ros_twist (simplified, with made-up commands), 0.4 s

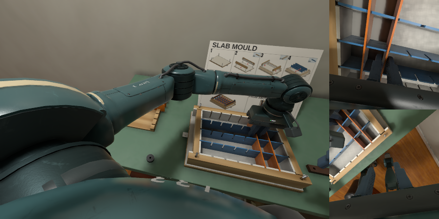R 391 -146 210, 0 0 -100, 0 -100 0, 41. L 529 -16 53, 0 0 -100, -46 89 0, 12. Base. Head 40 46. Camera 91 52 485, 53 45 -72, 64 -77 0

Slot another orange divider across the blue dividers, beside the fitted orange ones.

right_twist: {linear: {x: 0.000, y: 0.000, z: 0.000}, angular: {x: 0.00, y: 0.00, z: 0.00}}
right_gripper: {position: 0.041}
left_twist: {linear: {x: 0.005, y: 0.017, z: 0.067}, angular: {x: 0.00, y: 0.00, z: -0.09}}
left_gripper: {position: 0.017}
cmd_vel: {linear: {x: 0.000, y: 0.000}, angular: {z: 0.000}}
head: {pan: 0.00, tilt: 0.00}
